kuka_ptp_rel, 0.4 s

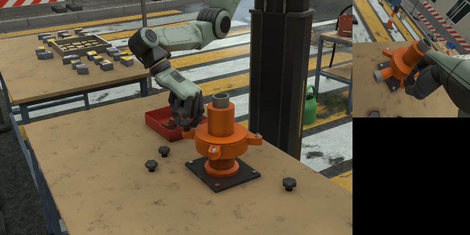R joints -1 40 58 37 -101 -91, 672 133 941, 0 0 -100, -16 99 0, 18, tips 15 30 148, 20 81 150, 8 52 78, -13 50 70. Torso joints 734. Base. Camera 1483 852 1440, -66 -62 -41, -67 74 -5

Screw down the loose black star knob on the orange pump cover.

PTP_REL {A1 0.42, A2 -5.17, A3 9.38, A4 -0.30, A5 4.31, A6 12.24}
GRIP(3.1)
SET_thumb({thumb_x 0.3, thumb_y -1.7, thumb_z 0.7})
SET_index({index_x -0.7, index_y 3.1, index_z 1.9})
SET_middle({middle_x 0.0, middle_y 0.6, middle_z -1.1})
SET_ring({ring_x 0.0, ring_y 0.5, ring_z -1.0})
